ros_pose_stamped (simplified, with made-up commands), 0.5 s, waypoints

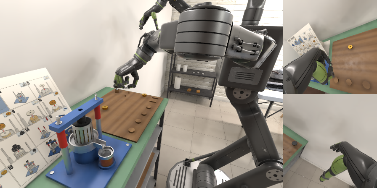R 547 -221 415, 0 0 -100, 100 0 0, 96, tips 15 -12 123, 21 106 124, 4 106 125, -13 107 122, -28 104 102. L 463 288 172, -1 0 -100, -89 -46 1, 3, tips 17 -33 107, 18 -58 108, 7 -44 67, -10 -41 60, -22 -40 55. Base. Camera 193 816 416, 32 -85 -41, -93 -37 4
right_pose: {position: {x: 0.5474, y: -0.2211, z: 0.4154}, orientation: {x: -0.707, y: -0.707, z: 0.001, w: 0.001}}
right_gripper: {position: 0.0960}
right_thumb: {thumb_x: 0.0150, thumb_y: -0.0120, thumb_z: 0.1231}
right_index: {index_x: 0.0211, index_y: 0.1056, index_z: 0.1242}
right_middle: {middle_x: 0.0040, middle_y: 0.1063, middle_z: 0.1253}
right_ring: {ring_x: -0.0125, ring_y: 0.1067, ring_z: 0.1216}
right_little: {little_x: -0.0281, little_y: 0.1044, little_z: 0.1022}
left_pose: {position: {x: 0.4625, y: 0.2878, z: 0.1722}, orientation: {x: 0.853, y: -0.521, z: -0.003, w: 0.004}}
left_gripper: {position: 0.0033}
left_thumb: {thumb_x: 0.0174, thumb_y: -0.0328, thumb_z: 0.1068}
left_index: {index_x: 0.0182, index_y: -0.0585, index_z: 0.1081}
left_middle: {middle_x: 0.0066, middle_y: -0.0436, middle_z: 0.0671}
left_ring: {ring_x: -0.0100, ring_y: -0.0414, ring_z: 0.0599}
left_little: {little_x: -0.0217, little_y: -0.0404, little_z: 0.0546}
base: {forward: 0.0000, left: 0.0000, turn_left: 0.000}

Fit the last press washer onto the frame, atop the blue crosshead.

right_pose: {position: {x: 0.5474, y: -0.2206, z: 0.4153}, orientation: {x: -0.707, y: -0.707, z: 0.001, w: 0.001}}
left_pose: {position: {x: 0.4898, y: 0.4355, z: 0.2346}, orientation: {x: 0.908, y: -0.418, z: -0.001, w: 0.001}}
left_gripper: {position: 0.0001}
left_thumb: {thumb_x: 0.0174, thumb_y: -0.0348, thumb_z: 0.1057}
left_index: {index_x: 0.0186, index_y: -0.0553, index_z: 0.1065}
left_middle: {middle_x: 0.0066, middle_y: -0.0437, middle_z: 0.0665}
left_ring: {ring_x: -0.0099, ring_y: -0.0417, ring_z: 0.0597}
left_little: {little_x: -0.0212, little_y: -0.0403, little_z: 0.0543}
